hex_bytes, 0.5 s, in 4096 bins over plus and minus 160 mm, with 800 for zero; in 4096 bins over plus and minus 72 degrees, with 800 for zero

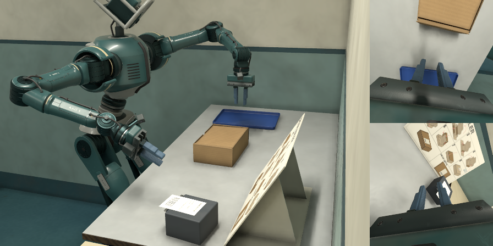R -96 551 1236, 82 46 -33, 26 -83 -50, 28. L 229 537 1794, 0 100 -2, -92 0 40, 28. Base. Camera 699, -1 33 94, 100 3 0

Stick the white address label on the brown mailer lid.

4D18978DD7777AB6C5BEB7FC7F4804800800800BDE800800800
